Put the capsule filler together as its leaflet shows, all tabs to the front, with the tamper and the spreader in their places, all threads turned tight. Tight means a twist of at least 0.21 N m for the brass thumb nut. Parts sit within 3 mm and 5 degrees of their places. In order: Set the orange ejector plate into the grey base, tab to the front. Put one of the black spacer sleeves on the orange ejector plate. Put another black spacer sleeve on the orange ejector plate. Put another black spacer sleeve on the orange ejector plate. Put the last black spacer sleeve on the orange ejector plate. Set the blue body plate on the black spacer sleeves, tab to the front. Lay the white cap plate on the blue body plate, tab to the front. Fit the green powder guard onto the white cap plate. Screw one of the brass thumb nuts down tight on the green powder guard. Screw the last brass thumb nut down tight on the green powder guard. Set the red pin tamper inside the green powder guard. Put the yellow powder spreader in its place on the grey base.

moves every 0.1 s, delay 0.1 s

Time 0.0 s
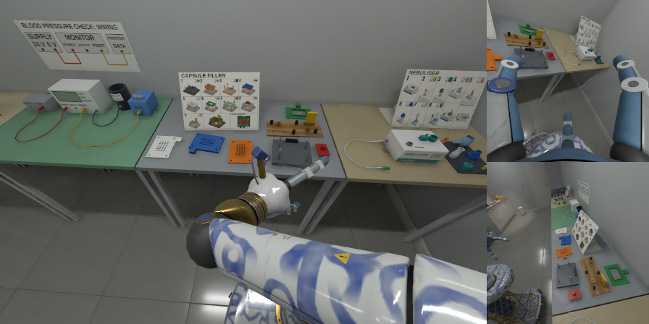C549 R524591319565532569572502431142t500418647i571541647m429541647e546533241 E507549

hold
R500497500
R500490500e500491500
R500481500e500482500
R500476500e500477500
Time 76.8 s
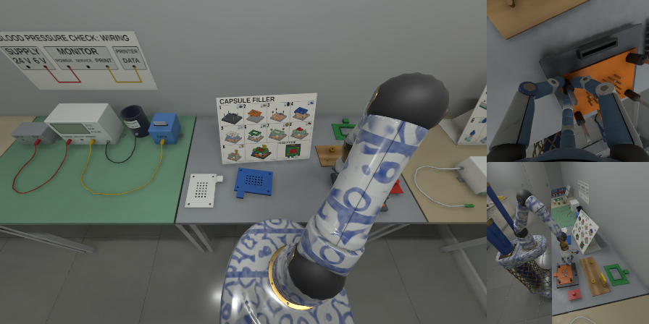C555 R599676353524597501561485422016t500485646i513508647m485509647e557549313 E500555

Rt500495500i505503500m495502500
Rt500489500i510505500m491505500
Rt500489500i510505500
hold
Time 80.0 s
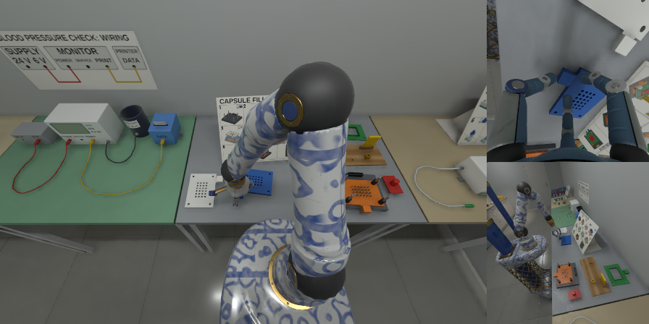C555 R490676338504598521515479597041t500472646i525514647m475514647e517541305 E500555

hold
hold
R503507500
R505515499
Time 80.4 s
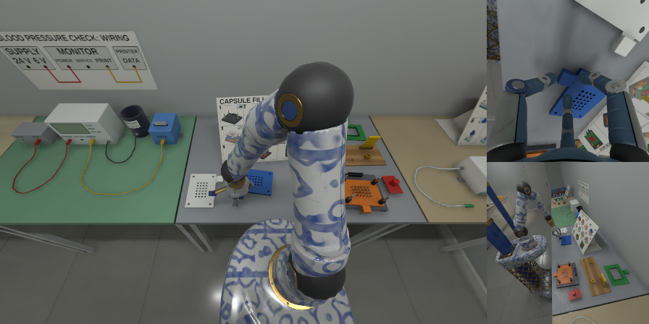C555 R490676337503598521515479597041t500472646i525514647m475514647e517541306 E500555

R503518499499500500500
R501516499
R501510500
hold
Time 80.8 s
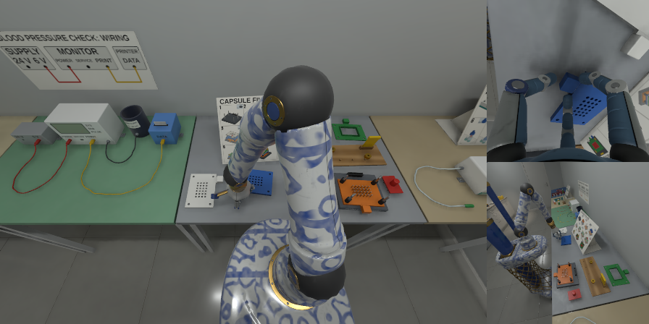C555 R491682337503598520515480597041t500472646i525514647m475514647e513545309 E500555

hold
hold
Rt500502501i498499500m504498500
Rt500507501i493496500m505497500
Rt500509500i491495500m505497499
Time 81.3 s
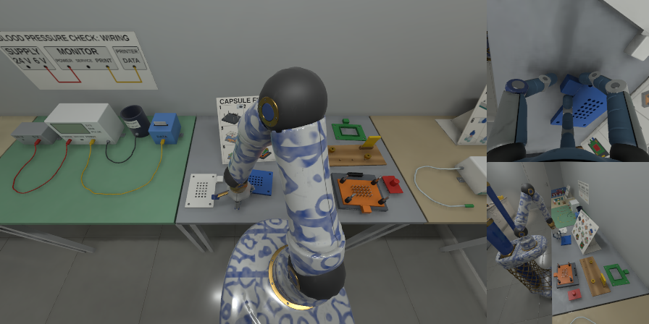C555 R491683337503598520515480597039t500473646i524514647m476514647e512545310 E500555

Rt500505500i498499500m506497500
Rt500503499i495498498m506497498
Rt500511495i483491491m519491491
Rt500521488i470484481m530484480
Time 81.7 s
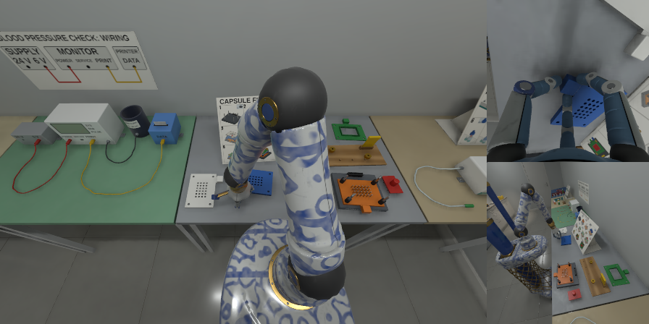C555 R491683337503598520515480597029t500481646i521512647m479511648e512545310 E500555

Rt500524484i463481472m537481472
R500499500501500500500m537482472
R499497499504500498500t500522485i463482471m537482471
R499494498507500496500m538482471
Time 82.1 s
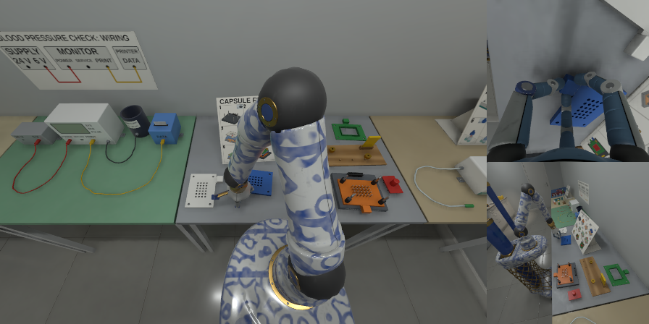C555 R491683337503598520515480597021t500486643i520508646m480508646e511545310 E500555

R499486499506500497500
R500476500t500521487i463482471
R505459501
R510445502t500519489m539482469
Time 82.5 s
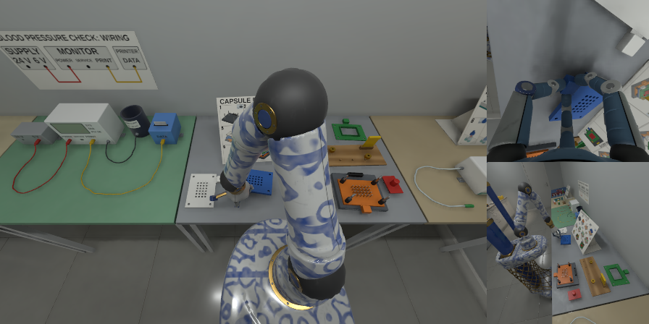C555 R491678337506596527514473595021t500488642i519510646m480508646e511542303 E500555

R521442503501499499500
R533447505
R547461507500499499500
R556475508500499499500i463480471m540484469
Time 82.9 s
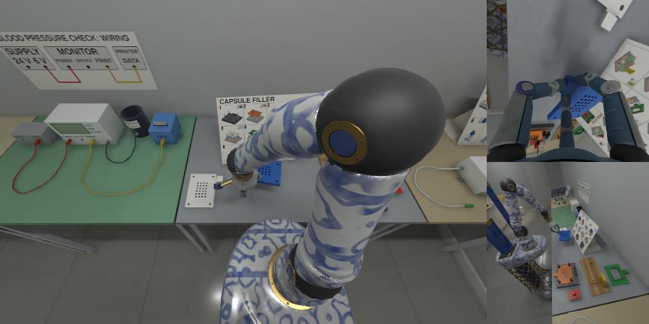C555 R499656338506596527514472595021t500488642i519510646m480508646e526531283 E500555

R562487509501498499500
R564496508
R566501506500498499500
R565503502
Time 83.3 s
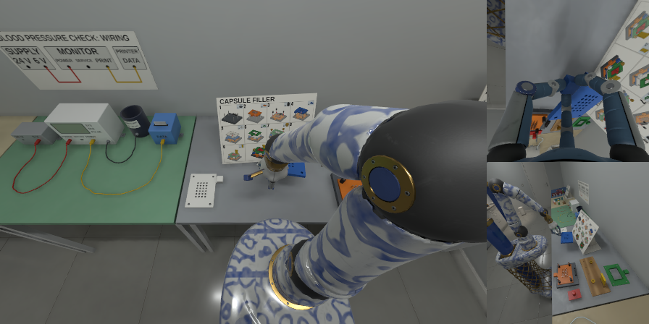C555 R523650342505596527512472595021t500488642i519510646m480508646e530529271 E500555

R567503497500499498500t500518490i463480470m541484468
R567504491501499498500
R565504486501498498500
R563505481
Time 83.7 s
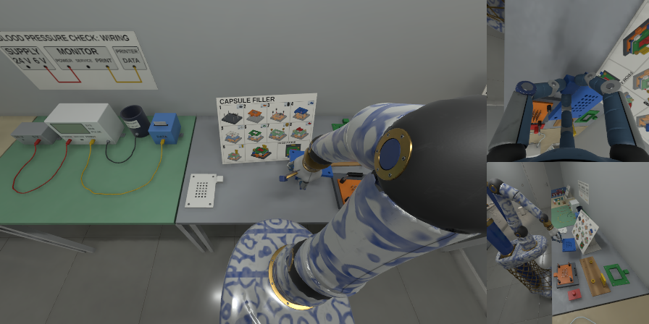C555 R549652341503596527510473596021t500488642i519509646m480508646e534530273 E500555

R563505477500499498500
R562505475500499498500
R561505473500499498500
R558505472500499498500
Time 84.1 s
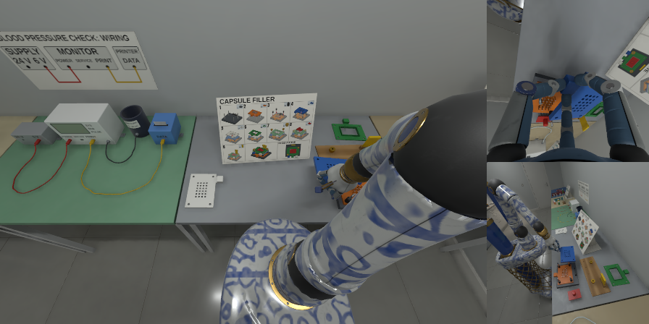C555 R574654333503596528508472596021t500488642i519509646m480508646e540530276 E500555

R553504473500499498500t500517490i462482470m541485467
R545504476
R533503483
R520501490
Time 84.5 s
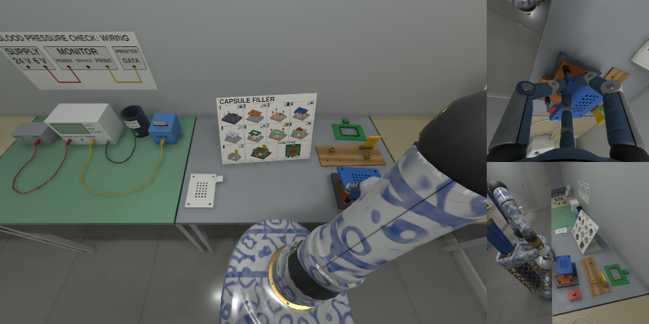C555 R596656322503596528506472596021t500488642i519509646m480509646e549532280 E500555

R509499495
R503499498
hold
Rt500516491i461482469m542485466
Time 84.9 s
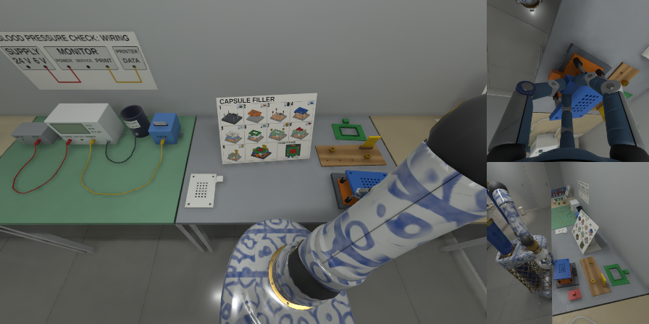C555 R601656320504596528506472596021t500488642i519509646m480509646e552533280 E500555

R499499500501500499500
hold
hold
hold
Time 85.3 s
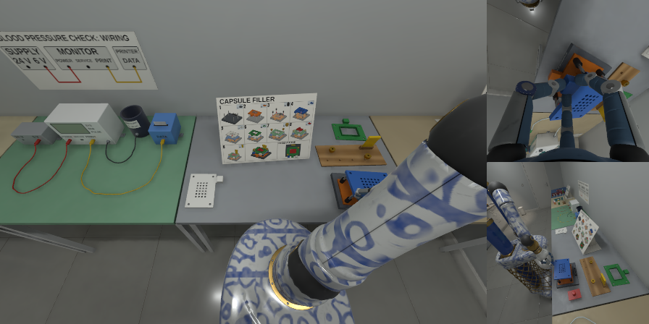C555 R601656320504596528506472596021t500488642i519509646m480509646e552533280 E500555

hold
Rt500515492i461482468
R499499500e502500496
R498499500e503500493
R497499500e503500491
R496498500501499500500m543485465e502500489
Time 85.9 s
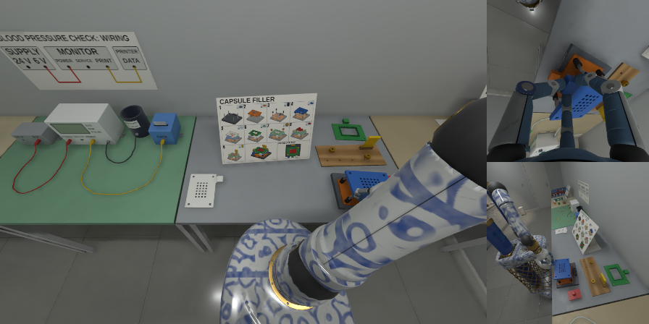C555 R601657320504596528506472596021t500488642i519509646m480509646e553533279 E500555

R496497500e502500488
R497496500e502499487
R498494500t500514493i460482468e501499487
R499493501e500499486
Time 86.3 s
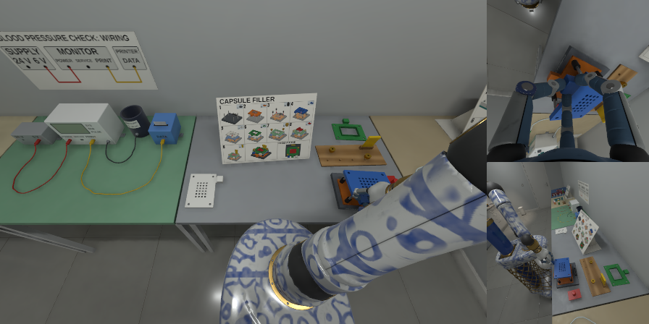C555 R599656320504596528505472596021t500488642i519509646m480509646e554533275 E500555

R500492501e500500486
R501491500e500499486
R502490500e500499487
R503490500e500500488
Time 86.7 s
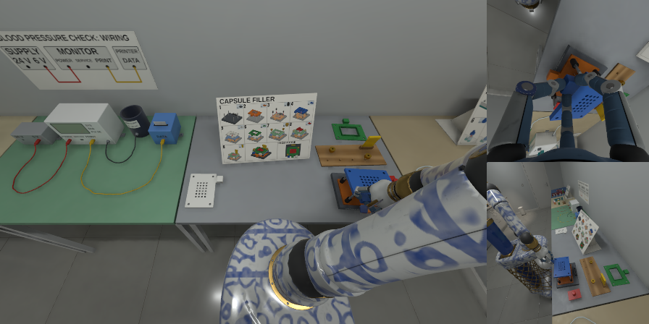C555 R599653320504596528505472596021t500488643i519509646m480509646e554532269 E500555

R503490500i460482467m543485464e500500489
R503492500501501499500e500500491
R503493500e501502492
R502495501t500513494
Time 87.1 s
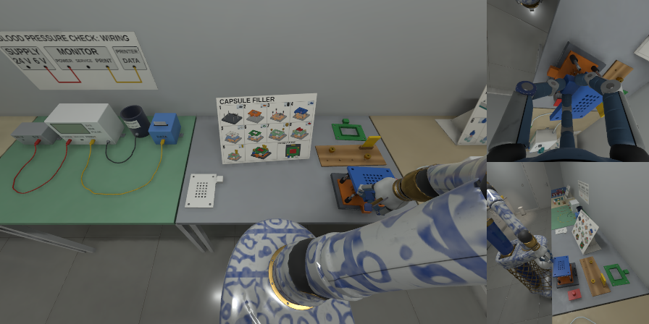C555 R600649319504596528506472596021t500488643i519509646m480509646e554532265 E500555

R501497501501500500500
hold
hold
Rm544485463
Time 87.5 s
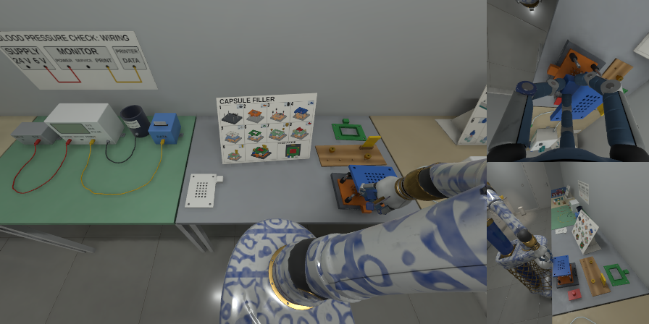C555 R601648320504596528506472596021t500487643i520509646m481509646e554532263 E500555

hold
hold
hold
hold
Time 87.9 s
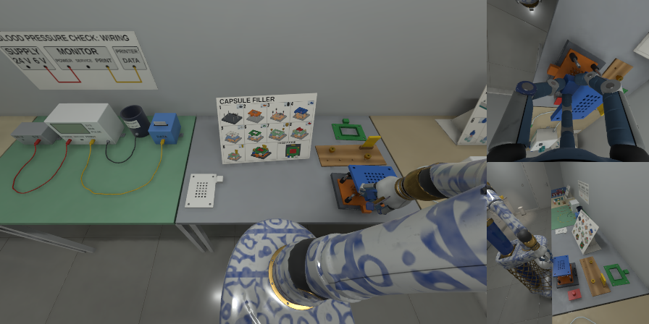C555 R601648320504596528506472596021t500487643i520509646m481509646e554532263 E500555

hold
R500506500502500499500
R500513500503501499500
R500517500504501498500
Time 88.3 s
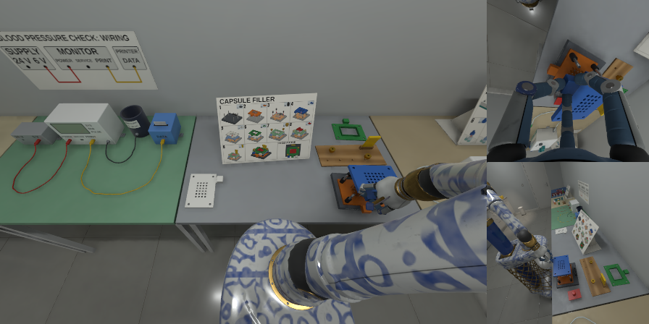C555 R601649320505596529506471596021t500487643i520508646m481509646e555532263 E500555

R500518501504501498500t500512494i459484467m542485464
R500517501504501498500
R499514501503501499500
R500508500502501499500i458485466m543484462
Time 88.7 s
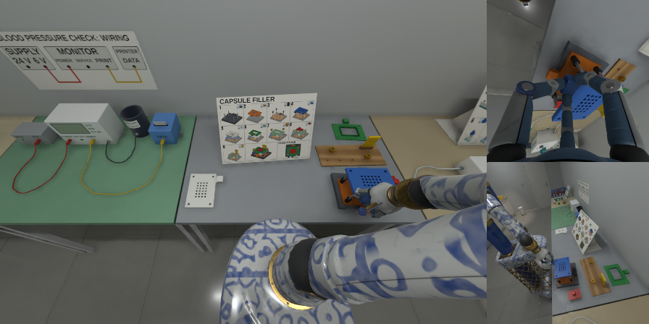C555 R601657320507594533507467594021t500487643i520508646m481509646e562535261 E500555

hold
Ri458485467m543485464
hold
hold
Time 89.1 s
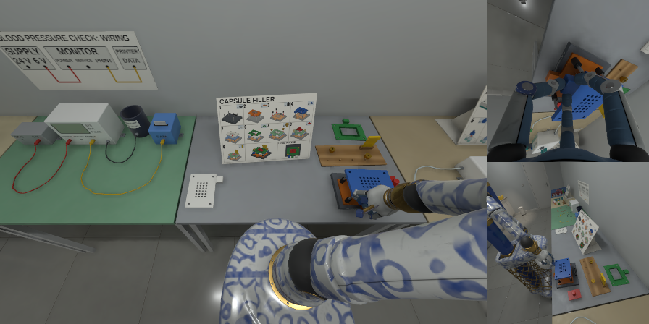C555 R601659320507594534508465594021t500487643i520508646m481509646e564536261 E500555

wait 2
R500500500
R500502500500501501500t500511495i458486467m542485463
R500504500500502501500
R501505500
R500505500m542485464
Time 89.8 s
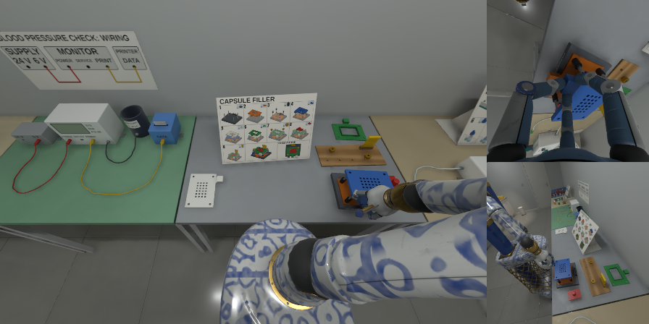C555 R601660320507594533509466594021t500487643i520508646m481509646e565536261 E500555

R500505500
R500505501
R500505501
R500505500t500511495i459487468m542486465
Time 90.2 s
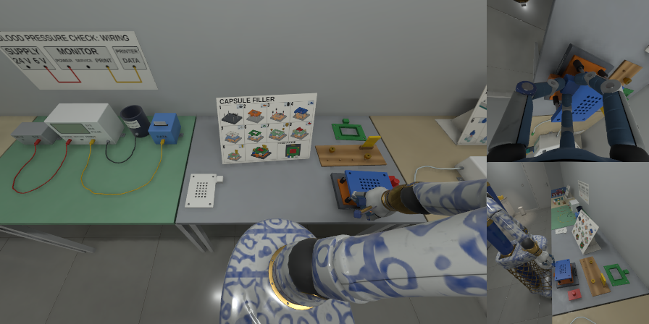C555 R601662320507594533510466594021t500487643i520508646m481509646e567537262 E500555

R500506500
R500506500
R500505500
R500505500
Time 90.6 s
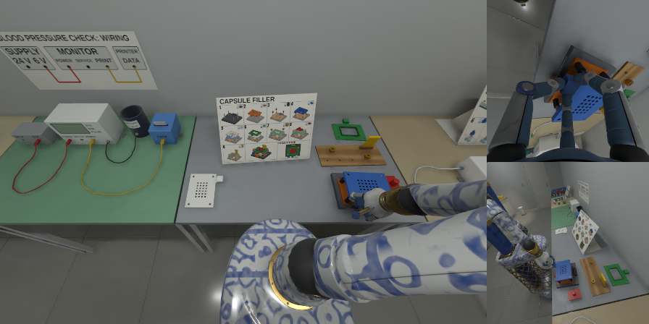C555 R601665320507594534510466594021t500487643i520508646m481509646e570538263 E500555

R500505499
R500505500
R500505500
R500505500
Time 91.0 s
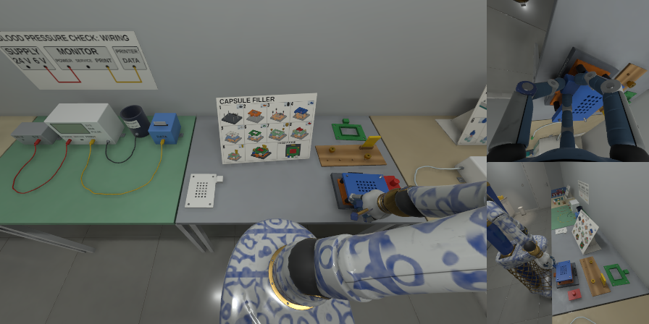C555 R601667320507594533509466594021t500487643i520508646m481509646e572540264 E500555

R500505500t500510496i458487468m542485465
R500505500
R500504499
hold
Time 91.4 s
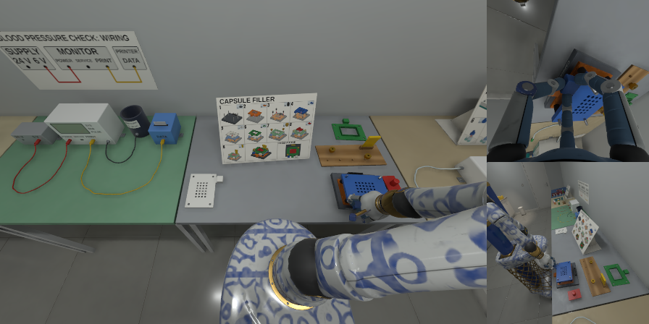C555 R601670320507594534509466594021t500487644i520508646m481509646e575541265 E500555

Rt500509496i459488469m541486466
hold
Rt500507497i460488471m539485468
R500500500500500500500t500503499i480492490m521492489
Rt500500499i499500500m501500500
Rt500499500i501501500m500501500
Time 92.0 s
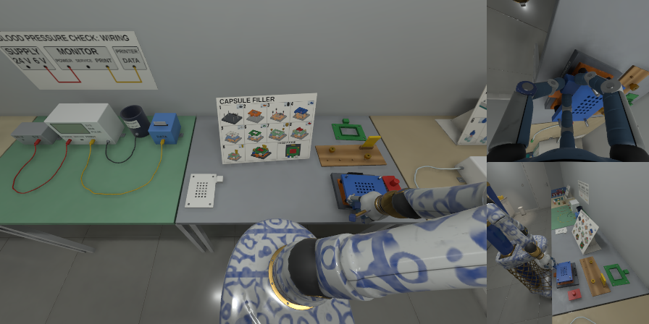C555 R601670320506594533509466594022t500486644i521508646m480509646e575541265 E500555

Rt500499500i501501500m499501500
Rt500497500m499500499
Rt500496500i502501499m498501499
Rt500490502i505504500m496504500
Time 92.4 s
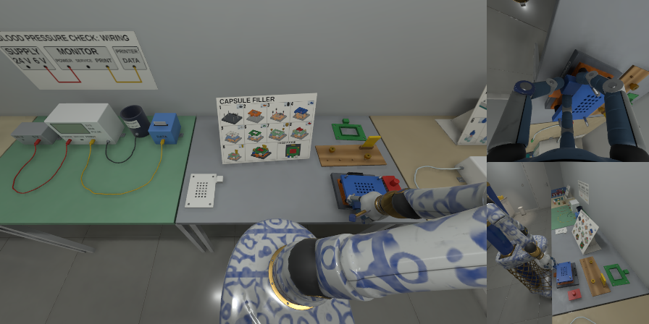C555 R601670320507594534509466594027t500484644i523510646m478511646e575541265 E500555

Rt500490502i505506500m496504500
Rt500492502i502504501m498502500
Rt500496501i499501500
R500492500t500498501
